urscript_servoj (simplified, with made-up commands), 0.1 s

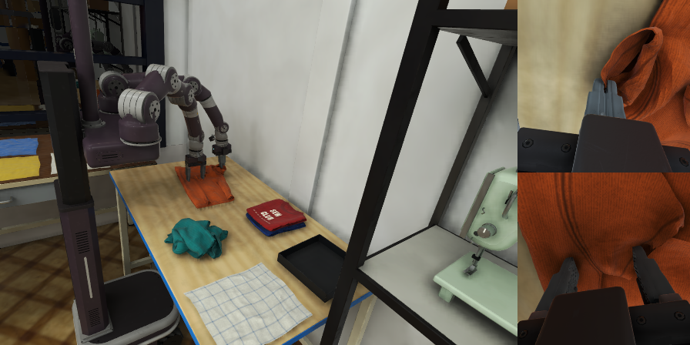R joints -42 62 42 47 0 28 -48, 395 106 17, 0 0 -100, 100 -1 0, 68. L joints -4 85 -5 67 -1 28 -86, 577 157 37, 9 0 -100, -100 0 -9, 3. Torso joints 838. Base. Camera -194 -1191 711, 55 72 -41, 82 -56 11
right: servoj([-0.7248, 1.0845, 0.7350, 0.8285, -0.0075, 0.4914, -0.8335])
right: rq_move(71)
left: servoj([-0.0651, 1.4795, -0.0806, 1.1680, -0.0155, 0.4879, -1.4954])
left: rq_move(248)
set_torso([0.838])
set_base([0.000, 0.000, 0.0000])

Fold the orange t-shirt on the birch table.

right: servoj([-0.7249, 1.0899, 0.7344, 0.8261, -0.0071, 0.4912, -0.8342])
right: rq_move(72)
left: servoj([-0.0637, 1.5101, -0.0939, 1.1160, -0.0232, 0.5063, -1.4901])
left: rq_move(255)
